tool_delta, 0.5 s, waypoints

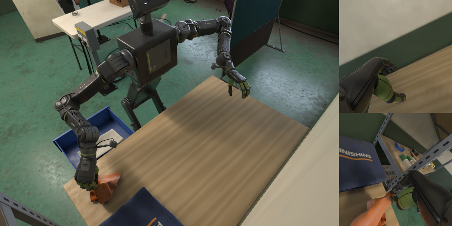R -350 845 340, -3 99 -17, -8 -17 -98, 0, tips 14 33 124, 21 48 125, 7 49 126, -13 47 122, -27 49 109. L 342 838 842, 8 86 -50, -62 44 66, 70, tips 15 -4 125, 21 -89 125, 4 -89 125, -12 -90 122, -27 -90 109. Base. Camera 1849, -3 76 65, 100 5 0

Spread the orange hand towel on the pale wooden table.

R515487440491502494499t505534484i498482491m498489494r500500500l499500501 L500500500500500500501t500500500i500500500m500500500r500500500l500498500 B499500500
